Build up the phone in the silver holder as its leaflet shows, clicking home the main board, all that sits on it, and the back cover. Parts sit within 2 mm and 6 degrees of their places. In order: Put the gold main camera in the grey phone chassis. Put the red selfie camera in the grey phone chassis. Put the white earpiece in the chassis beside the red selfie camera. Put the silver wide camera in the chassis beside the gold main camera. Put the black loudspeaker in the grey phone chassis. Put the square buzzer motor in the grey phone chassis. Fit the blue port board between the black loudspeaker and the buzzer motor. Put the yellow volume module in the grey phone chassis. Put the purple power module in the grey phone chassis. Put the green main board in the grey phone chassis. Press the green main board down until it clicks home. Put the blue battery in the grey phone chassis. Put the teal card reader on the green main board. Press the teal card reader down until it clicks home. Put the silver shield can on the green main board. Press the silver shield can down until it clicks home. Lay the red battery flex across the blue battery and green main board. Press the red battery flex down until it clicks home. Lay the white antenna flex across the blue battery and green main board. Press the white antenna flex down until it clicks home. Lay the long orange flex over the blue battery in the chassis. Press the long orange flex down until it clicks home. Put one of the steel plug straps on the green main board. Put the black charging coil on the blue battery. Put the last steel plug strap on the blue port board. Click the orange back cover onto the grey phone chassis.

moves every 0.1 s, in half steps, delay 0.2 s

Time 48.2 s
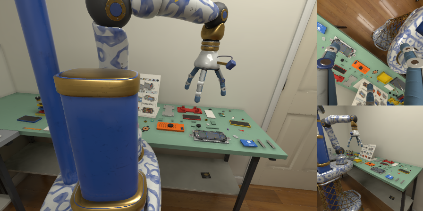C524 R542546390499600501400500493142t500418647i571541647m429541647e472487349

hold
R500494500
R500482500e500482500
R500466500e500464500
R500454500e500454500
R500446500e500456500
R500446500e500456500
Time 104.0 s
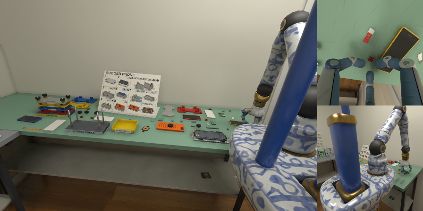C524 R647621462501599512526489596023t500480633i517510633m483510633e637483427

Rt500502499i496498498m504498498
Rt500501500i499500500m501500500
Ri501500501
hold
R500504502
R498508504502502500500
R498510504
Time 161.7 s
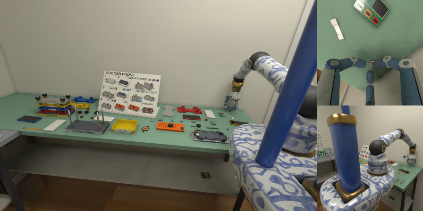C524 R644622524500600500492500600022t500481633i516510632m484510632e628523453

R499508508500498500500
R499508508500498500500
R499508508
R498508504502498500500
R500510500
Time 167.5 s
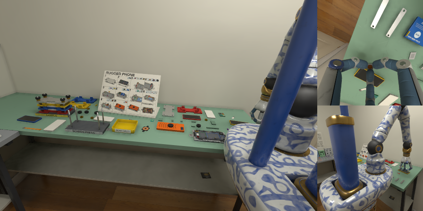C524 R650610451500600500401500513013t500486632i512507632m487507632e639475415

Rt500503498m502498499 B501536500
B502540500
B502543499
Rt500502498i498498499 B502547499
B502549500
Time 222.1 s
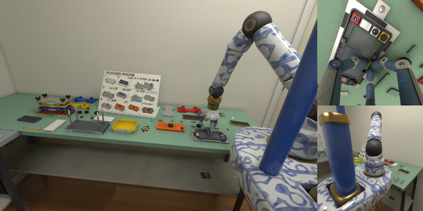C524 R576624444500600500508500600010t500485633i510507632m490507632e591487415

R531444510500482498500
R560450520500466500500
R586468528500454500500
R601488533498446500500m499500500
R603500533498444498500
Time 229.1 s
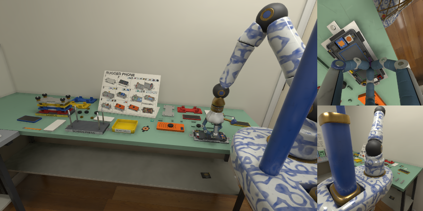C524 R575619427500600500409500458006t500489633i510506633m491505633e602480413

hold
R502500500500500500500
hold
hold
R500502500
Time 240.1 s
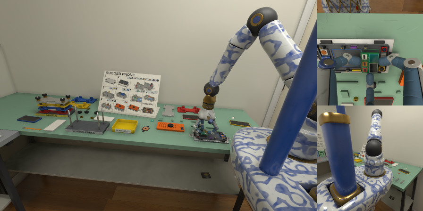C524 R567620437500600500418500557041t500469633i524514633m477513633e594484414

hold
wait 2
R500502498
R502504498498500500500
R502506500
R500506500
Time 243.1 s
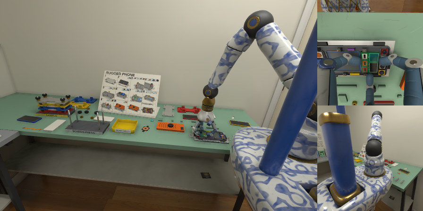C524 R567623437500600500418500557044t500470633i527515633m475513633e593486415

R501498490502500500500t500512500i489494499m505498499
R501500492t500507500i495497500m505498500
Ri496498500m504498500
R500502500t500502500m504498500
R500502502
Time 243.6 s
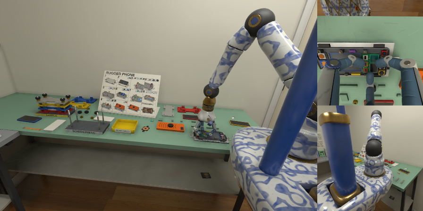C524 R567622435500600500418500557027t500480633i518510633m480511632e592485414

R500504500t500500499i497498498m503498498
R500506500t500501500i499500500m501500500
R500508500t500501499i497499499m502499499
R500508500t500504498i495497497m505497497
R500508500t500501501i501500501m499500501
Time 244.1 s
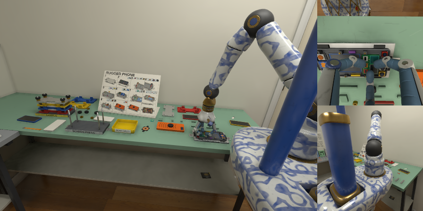C524 R567623436500600500418500557020t500481632i515509632m485509632e592486414

R500510500i503501502
R500512502t500498503i505502503m496502503
R500514502
Ri506503504m495503504
Rt500497504m494503504
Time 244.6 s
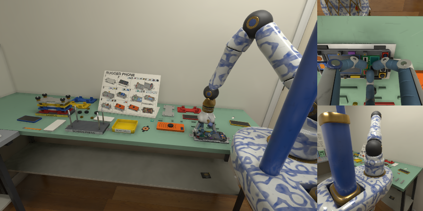C524 R567624435500600500418500557015t500484631i512507630m487507630e591486415

R500508500i507503505m494503505
R500504500t500496505i508503505m493503505
R500500500i508504505m493503505
R500496500t500496504
R500494500m495503503
R500492500
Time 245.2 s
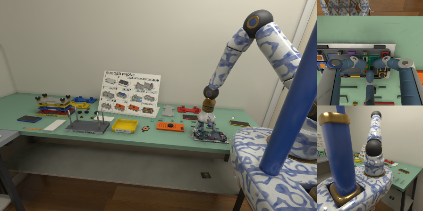C524 R567623436500600501418500557020t500483633i516509633m484509633e592486414

R500490500t500499500i500500501m500501500
R500490500t500502498i496498498m503498498
Rt500502497i495498497m504498497
hold
Rt500501499m502499499
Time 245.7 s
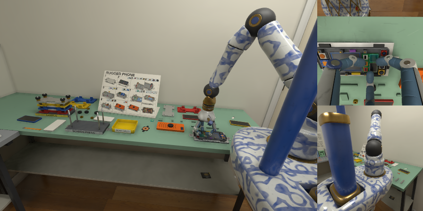C524 R567621436500600500418500557027t500480635i520511635m481511635e593484413

hold
R500494500
R502484500
R502474500
R500466500
R500468500
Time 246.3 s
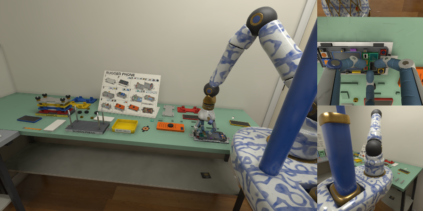C524 R567620436500600500418500557021t500482633i516510633m484509633e594483412

hold
R500496500
hold
hold
Rt500499501i501500501m499501501
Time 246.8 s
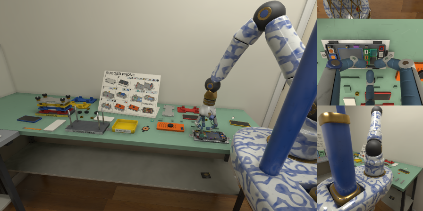C524 R567614436500600500418500557021t500482633i516510633m484509633e597480410

Rt500489508i508504507m490506509
Rt500469515i529517516m470517516
Rt500452514i542524514m459524513
Rt500452505i540523506m461523505
Rt500471499i529517498m471517498
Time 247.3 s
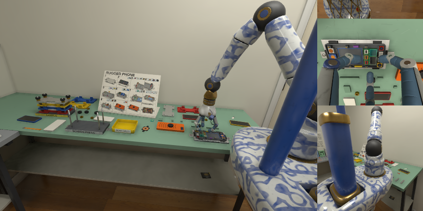C524 R567614436500600500418500557064t500460646i534520646m465520647e597480410

Rt500485497
Rt500493498
Rt500497499i502501499m498501499
Rt500499500
R504492500500502500500t500509500i496498500m504498500
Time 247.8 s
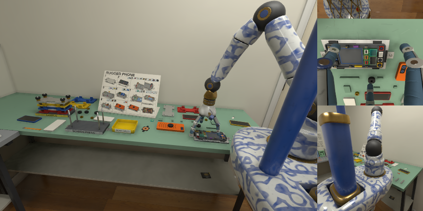C524 R567614436500600500418500557142t500419647i571541647m429541647e597480410

R510472499500506500500t500513500i492495500m509495500
R526460500500516500500t500511500i490494500m510494500
R560468500500532500500t500507499i491495499m509495499
R590482502500548500500t500505500i491495500m509495500
R606494501500564500500t500505500i490494500m509494500
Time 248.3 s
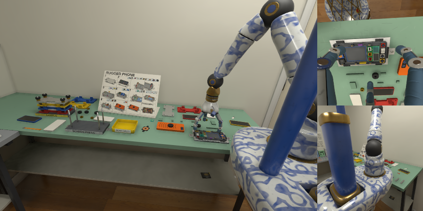C524 R571608436500600501423500564124t500431647i561535647m439535647e600476407

R610502500498572500500t500505500i490494500m510494500
R607504505498578500500t500506500i490494500m510494500
R601502509500580498500t500507500i490494500m510494500
R597502511500578498500t500508500i490494500m510494500
R593504514500578498500t500508500i496498500m504498500
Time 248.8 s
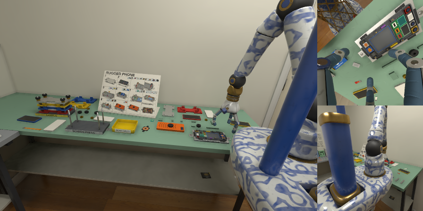C524 R599607437499600500476500597096t500440647i546527647m453527647e612472403

R591504514500578498500t500508500i496498500m504498500
R591504508500578498500t500508500m503498500
R590504502500578500500t500504500
R592504496500578500500t500505500
R594502491500578498500t500502499i496498499m504498499
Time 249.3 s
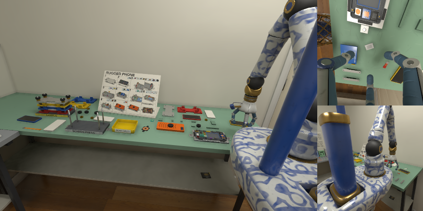C524 R623608440500600500547500588075t500453647i539522647m462522647e620472405

R597502483500578498500t500501500i499499500m501500500
R600504475500578498500t500502500
R600504469500574498500
R598504465500566498500t500501500
R586504464500554498500
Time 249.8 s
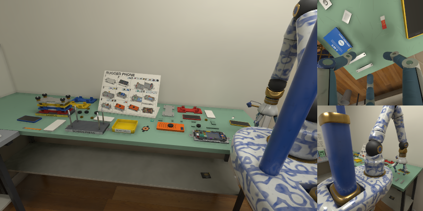C524 R649609436499600500594501535070t500456646i537521647m463521647e630472407

R574504467500540498500
R556502474500526498500
R529500486500512498500
hold
hold
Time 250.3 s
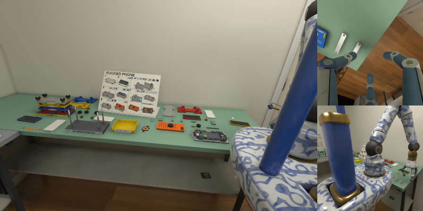C524 R669610428500600500600500496070t500457646i537521647m463521647e641474406

hold
B500501500
B499507500
B497515499
B495524498
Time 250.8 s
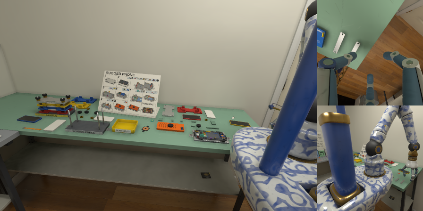C524 R669610428500600500600500496070t500457646i537521647m463521647e641474406

B493531498
B492537498
B491542498
B490545498
B490546498
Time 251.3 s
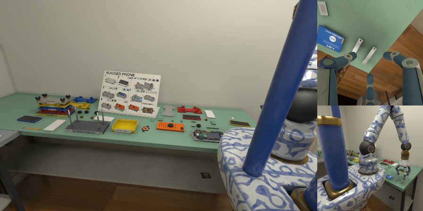C524 R654610425500600500600500496070t500457646i537521647m463521647e628474404

R500500500 B491545498
B492543497
B492537498
B493531498
B495524499
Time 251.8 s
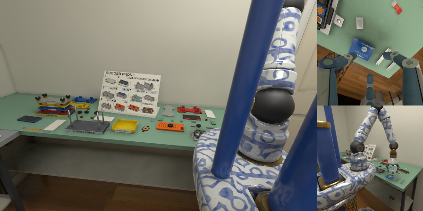C524 R630610422500600500600500495070t500457646i537521647m463521647e604474401

B497515499
hold
hold
hold
hold
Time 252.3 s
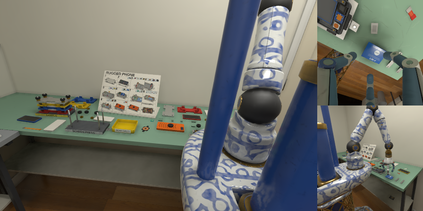C524 R622610420500600500600500494070t500457646i537521647m463521647e594474400

hold
hold
R498520502500500520500
R494538503501500536500
R498530504502500528500
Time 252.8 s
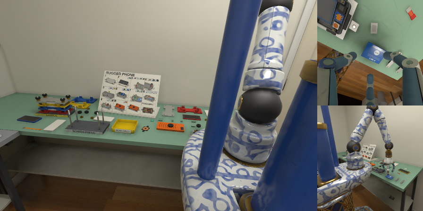C524 R622611421499600500600501495070t500457646i537521647m463521647e594474400

hold
R496500498500500504500
hold
R502500500
hold
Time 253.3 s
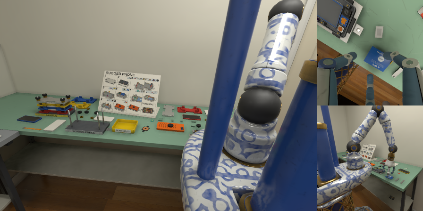C524 R621616421482598500598518495070t500457646i537521647m463521647e606479402

R498502502
R499506506502498500500
R497510506
R497510506502496500500
R499508506
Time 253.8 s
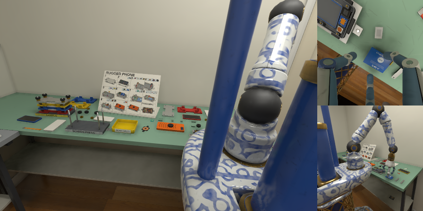C524 R621616422482598501598518496070t500457646i537521647m463521647e607479402

R498510504
R498512500
R498510500
R498510500
R500510500
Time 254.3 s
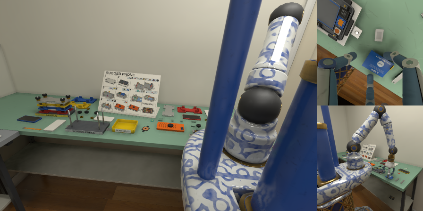C524 R620619423482598501598518497070t500457646i537521647m463521647e608481404

R500512500
R500512500
R500510500
R500510500
R500510498
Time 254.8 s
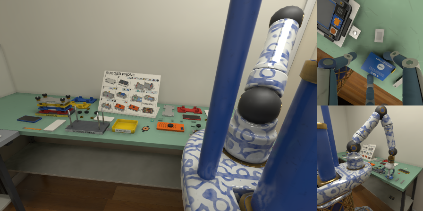C524 R620622423482598501598518497070t500457646i537521647m463521647e610483405

R500500500
R498498500i500501500m499501500
hold
hold
hold
hold
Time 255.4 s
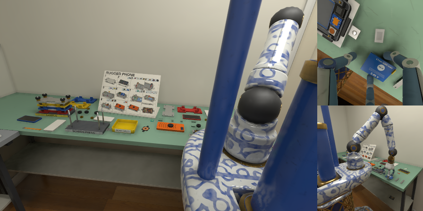C524 R620623423483598501598517497070t500457646i537521647m463522646e611484405

R500492500
R500486500t500503500i497499500m502499500
Rt500508500i493496500m507496500
R500496500t500512500i490494500m510494500
Rt500504500i497498500m504498500
Rt500502499i496498499m504498499
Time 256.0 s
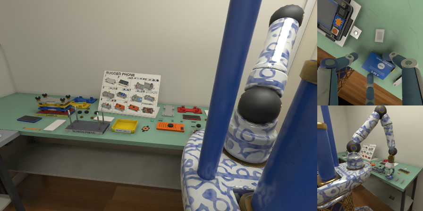C524 R620621423482598502598518497061t500462647i533519647m466520647e610483404

Rt500501499i494497498m505497498
Rt500505499i491496498m508496498
hold
hold
hold
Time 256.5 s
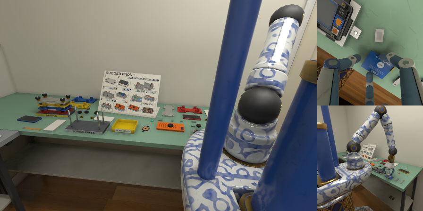C524 R620621423483598502598518497050t500469646i530515646m470516646e610483404

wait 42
R500500500
R500498500
hold
R500498500
R500498500
hold
hold
hold
R500480500
R496460502
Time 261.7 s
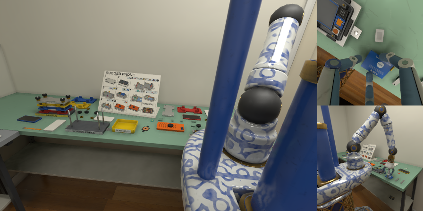C524 R620621423482598501598518497049t500470645i530515646m470515646e609482404

R467454511
R433462520500502500500
R404474529500504500500
R390484532500504500500
R388488532500504500500
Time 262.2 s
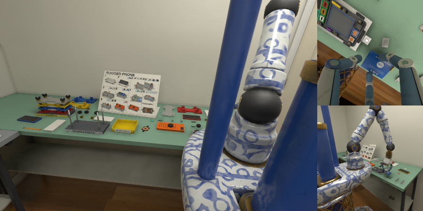C524 R611612426483598502598517496049t500470645i530515646m470515646e600476401

R394492529
R406498526500502500500
R424508521
R447522515500502502500
R471530509
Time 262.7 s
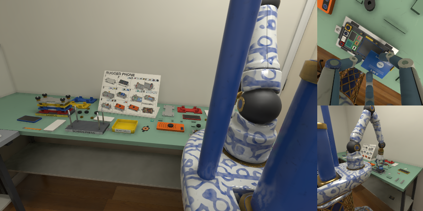C524 R583610433484599502598516493049t500470645i530515646m470515646e584473401

R488520503
R498506500
hold
hold
hold
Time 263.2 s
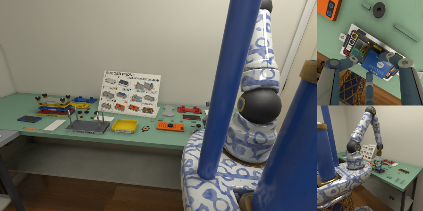C524 R577615435483599502598517492049t500470645i530515646m470515646e582476406

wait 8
R500502500
R498512504
R497522506502500500500
R498518504
R500506502
